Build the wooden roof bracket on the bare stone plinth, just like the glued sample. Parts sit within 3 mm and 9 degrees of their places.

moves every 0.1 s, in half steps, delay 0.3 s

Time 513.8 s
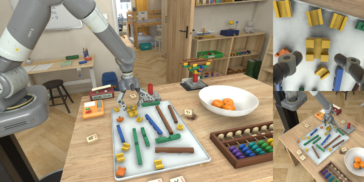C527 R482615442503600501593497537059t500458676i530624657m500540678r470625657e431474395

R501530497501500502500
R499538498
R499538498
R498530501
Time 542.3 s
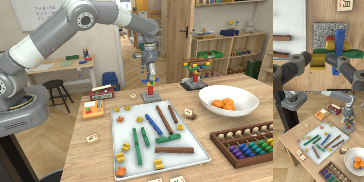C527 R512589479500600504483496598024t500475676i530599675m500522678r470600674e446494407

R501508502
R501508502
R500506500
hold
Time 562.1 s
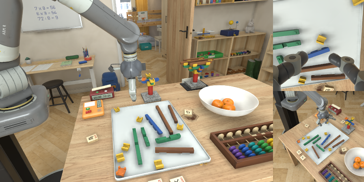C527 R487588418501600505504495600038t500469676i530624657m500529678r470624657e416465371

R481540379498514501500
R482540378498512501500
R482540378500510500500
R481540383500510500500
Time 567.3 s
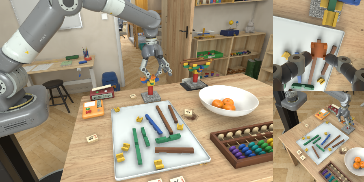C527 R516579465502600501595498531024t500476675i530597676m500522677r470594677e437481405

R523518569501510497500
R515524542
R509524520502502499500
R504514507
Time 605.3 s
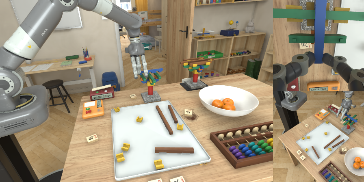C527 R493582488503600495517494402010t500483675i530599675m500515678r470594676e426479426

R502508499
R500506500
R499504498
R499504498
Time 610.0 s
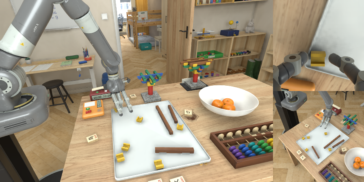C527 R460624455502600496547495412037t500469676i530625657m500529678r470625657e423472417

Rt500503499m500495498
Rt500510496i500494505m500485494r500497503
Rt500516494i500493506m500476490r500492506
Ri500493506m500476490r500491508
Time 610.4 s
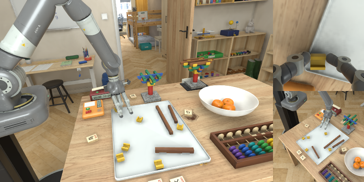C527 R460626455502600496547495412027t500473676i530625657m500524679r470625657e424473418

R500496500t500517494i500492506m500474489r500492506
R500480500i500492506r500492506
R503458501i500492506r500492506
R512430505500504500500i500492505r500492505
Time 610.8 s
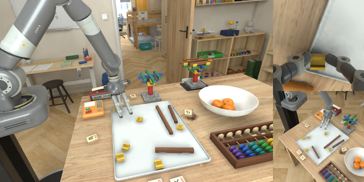C527 R460626455502600496547495412024t500475675i530619662m500522678r470618662e424473418

R527412513500506500500i500492505r500492505
R546404523501510502500i500492505
R563404532501512502500i500492505r500493504
R574408537500516500500i500493504
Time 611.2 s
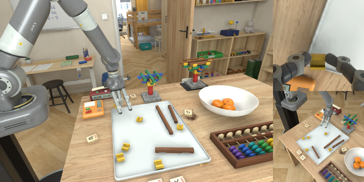C527 R461616456502600496546495411024t500475675i530610668m500522678r470610669e419469414

R580412539498516501500e515510503
R583414542499516503500
R588420541501518502500i500498501m500475490r500498501
R587436544500516500500
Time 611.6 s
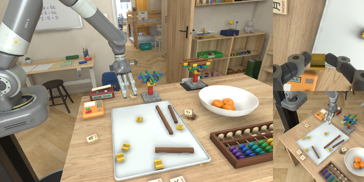C527 R474595462502600496537496407024t500475675i530600674m500522678r470601674e415465412

R585456541499512498500
R576488536500508500500
R561514529500506500500
R534528518
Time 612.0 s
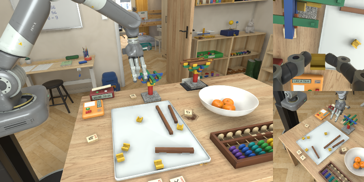C527 R492577472501600496526496403024t500475675i530598675m500522678r470599675e422471415

R515528508
R504516500
R502506499
hold
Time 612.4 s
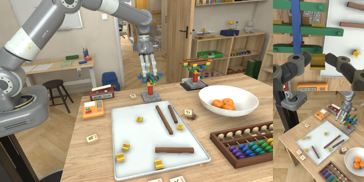C527 R505578478500600495521495402024t500475675i530597676m500522678r470599675e431481422

R498500501
hold
hold
R500504500500502500500
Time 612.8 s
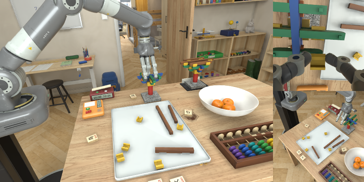C527 R506581478500600496521496402024t500475675i530597676m500522678r470599675e432482422

R498508501
R498510501
R500508500
R500506500
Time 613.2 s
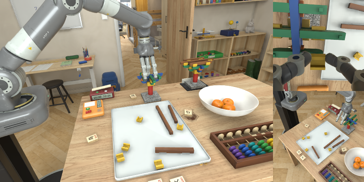C527 R506581478501600496520496402024t500475675i530597676m500522678r470599675e432482423

R500506500
hold
hold
hold
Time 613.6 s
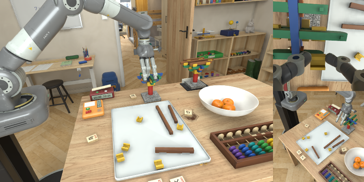C527 R506583478501600496520496402024t500475675i530597676m500522678r470599675e432482423

R500502500499502498500t500508497m500487495r500499500
R499506498500502496500t500501500m500499500r500499500
R497504499t500498500m500501500r500501500
Rt500497500m500502500r500501500
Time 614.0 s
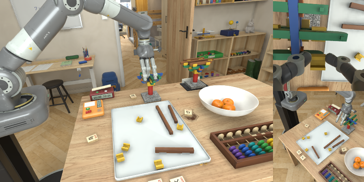C527 R506583478501600496520495402024t500475675i530597676m500522678r470599675e432483423

Rt500496500m500503500
hold
R500500500i500502499r500501499
Ri500513492m500502500r500512492
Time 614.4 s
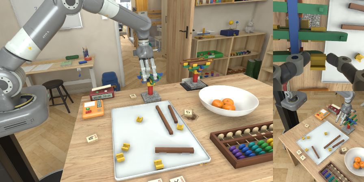C527 R505584478503600496519495402029t500472676i530597676m500525678r470599675e431482423

R500496500i500516490r500519488
R500478500i500516490r500519487
R497456495500498500500i500515489r500514489e493488488
R492440472500488500500i500512491r500508493
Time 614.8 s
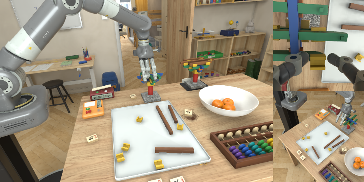C527 R505584478502600496519495402034t500470676i530603672m500527678r470604672e431482423

R488438443500476500500t500498500i500509493m500502500r500506495
R479482414499464503500
R475536398499454503500
R475572398499448503500
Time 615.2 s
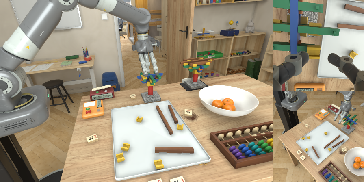C527 R504574474503600496526495403035t500470676i530621660m500528678r470622659e429478420

R477584406499444503500
R478592412501444502500
R478596416501446502500e518506449
R479594418498450501500i500500499e523512454
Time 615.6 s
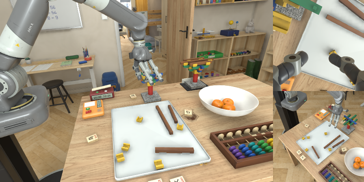C527 R499583452503600496559495419038t500468676i530624657m500530678r470624657e423470407

R482586428500456500500
R484576445500468500500i500501499
R489564458500480500500i500505496
R493550474500488500500i500505496
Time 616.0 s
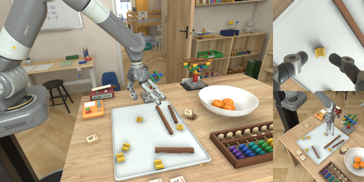C527 R494604434503600498587496450038t500468676i530623659m500530678r470624657e427471396

R497534486500494500500i500503497
R499516494
R499504498499500498500
Ri500503497
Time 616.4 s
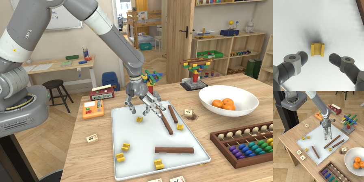C527 R492617426503600499593497464038t500468676i530625657m500530678r470624657e432475392

hold
R500502500
R500512500
R499522503
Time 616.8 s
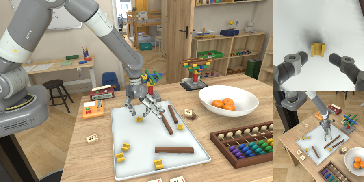C527 R492618426504600499593496464038t500468676i530622659m500530678r470624657e433476392

R501528502
R500528500t500504500i500502498m500495500
R500522500t500510500
R500516500t500505500m500495500
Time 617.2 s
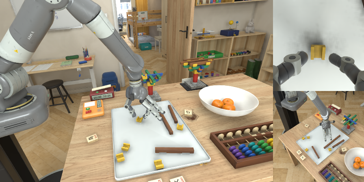C527 R492622426504600498593496464038t500468676i530623659m500530678r470624657e434477392

Rt500505500m500494500
Rt500501500m500499500
Rt500507498i500501499m500489497r500498502
Rt500514495i500498502m500480492r500493506
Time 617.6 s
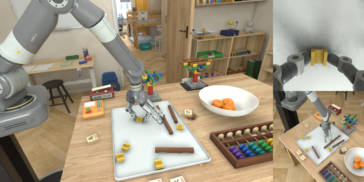C527 R492626426504600498593496464028t500474676i530622660m500526678r470624657e437480394

Rt500518493i500494505m500473488
Ri500492506m500475489r500492506
R500496500t500518494i500491506m500474490r500492506
R500480500t500518493i500493505m500474489r500492506
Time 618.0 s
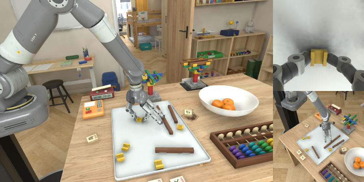C527 R492626426504600498593496464024t500475676i530620661m500523678r470621660e437480394

R501456502i500492505m500473489r500492505
R506430511500496500500i500492505r500492505e472472486
R513410525501488502500r500492505
R524402541501480502500i500494503r500492505
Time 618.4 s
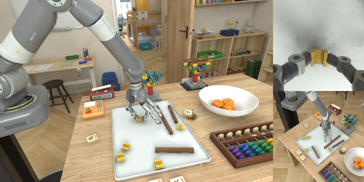C527 R492623426504600498593496464024t500476675i530610668m500523678r470612667e436479393

R534400559498474501500i500495502r500493504
R540402570498470501500
R540406574501468502500i500495502
R542410575500468500500i500495502r500498501
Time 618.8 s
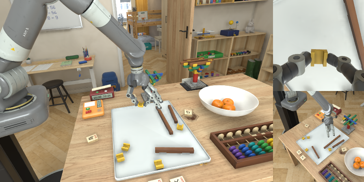C527 R496603433504600499597496475024t500476675i530602673m500523678r470602673e429472391

R544414578500468500500
R544428583500472500500
R545448580500476500500e537540539
R540482571500482500500
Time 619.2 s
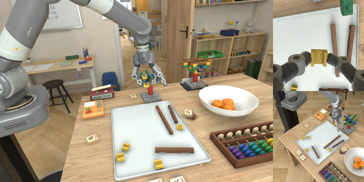C527 R505582449504600500600496499024t500476675i530596675m500523678r470599675e428472396

R533514557500488500500
R519530535500492500500
R509530513
R503516501
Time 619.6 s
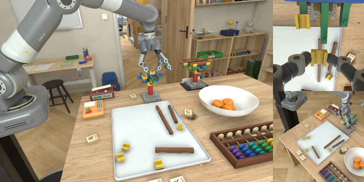C527 R514573466504600501599496516024t500476675i530595676m500523678r470598675e435480405

R500504500
hold
hold
R502510499499500498500
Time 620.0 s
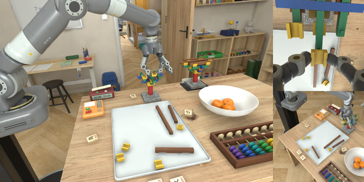C527 R516578469503600501598497518024t500476675i530595676m500523678r470598675e439485408

R502518499500500496500
R500520500
R502516499
R502514499
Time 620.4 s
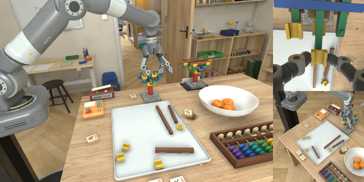C527 R516580469505600500598495518024t500476675i530595676m500523678r470598675e439485408

R500510500
R497506499
R499506498
R500504500
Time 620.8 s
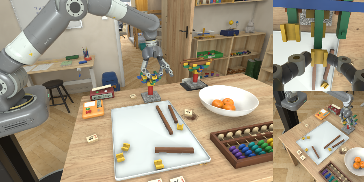C527 R517583469506600501598494518024t500476675i530595676m500523678r470598675e440485408

hold
hold
hold
R502502499498498501500t500509497m500486495
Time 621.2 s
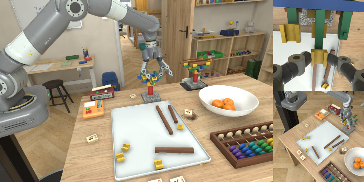C527 R516584469506600501598494518024t500476675i530595676m500523678r470598675e440486408

R502506499t500501500m500499500
R501504502500498500500t500498500m500501500
Rt500497500m500502500
Rt500496500m500502500
hold
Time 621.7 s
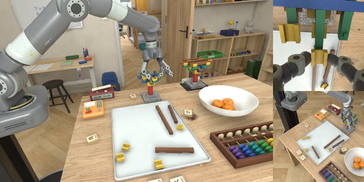C527 R517585469505600500598495519026t500475676i530595676m500525678r470598675e440486409

hold
Ri500514493m500501500r500513492
R500496500t500499500i500517491m500501500r500519488
R500478500t500499500i500517490r500520487
R503456496i500516489m500501500r500515489
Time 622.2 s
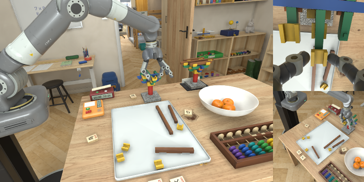C527 R517585469505600500598495520032t500472676i530595676m500527678r470598675e440486409

R508438477500504500500t500499500i500514490r500509492
R518434454500510500500i500511492r500506495
R533464421501516502500e500490462
R542508396501520502500t500498500i500502498m500502500r500502498e513502452
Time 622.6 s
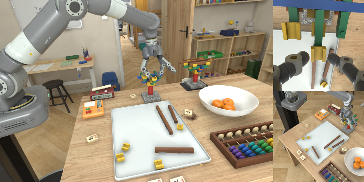C527 R517580469506600500598494520034t500471676i530613666m500528678r470618662e439485408

R546546391501524502500e518514454
R539564400501526502500i500502498m500501500e524522460
R538574405500526500500i500503497e526526463
R540580409500526500500e528532467
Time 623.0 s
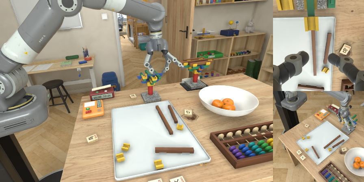C527 R523573452505600500599495508035t500470676i530623659m500528678r470624657e438482401

R536584410500526500500e530538468
R535584413500526500500i500504496e529542469
R534580419499522498500e527544470
R530578425499518498500
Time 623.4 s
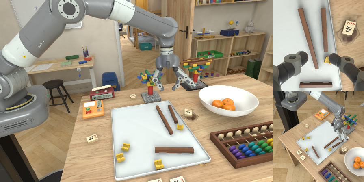C527 R532589431504600500599496488038t500468676i530622659m500530678r470624657e444488392

R523568442500514500500
R518558457499510498500
R511544474501506497500
R505532488
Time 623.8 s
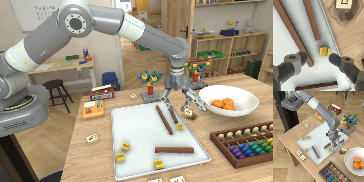C527 R540607413503600499596496471038t500468676i530622659m500530678r470624657e451499386

R502516495
hold
hold
R500500500
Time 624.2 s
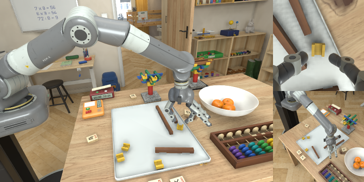C527 R542618406503600499594497466038t500468676i530622659m500530678r470624657e454505383

R500502500
R497510495
R494520489
R495528491498500501500
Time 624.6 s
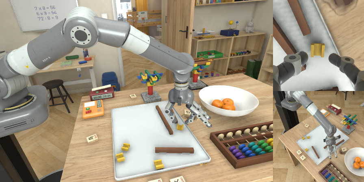C527 R542618406504600499594496466038t500468676i530622659m500530678r470624657e454505383

R498530496
R500526500
R500516500
R500508500
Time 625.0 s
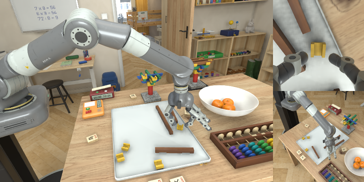C527 R542622404504600498594496466038t500468676i530622659m500530678r470624657e455507383

hold
hold
Rt500504500i500503497m500495500
Rt500510500
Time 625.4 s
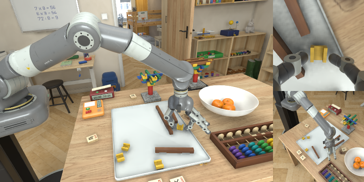C527 R542626404503600498594496466038t500468676i530622659m500530678r470624657e456509383

Rt500505500m500494500
Rt500505500i500503497m500494500
Rt500501500m500498499
Rt500507498i500501499m500489496r500497503
